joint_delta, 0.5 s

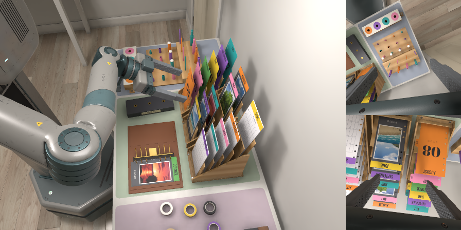R joints 81 18 -104 122 16 -84 97, 629 48 230, 80 25 -55, -29 96 0, 110. L joints 115 68 -94 111 -74 104 -135, 503 420 420, 0 0 -100, 0 100 0, 128. Torso joints 777. Camera 745 -536 909, -14 55 -82, 98 18 -5

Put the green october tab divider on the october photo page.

R445370448311251514574500 L501499500501501500502500
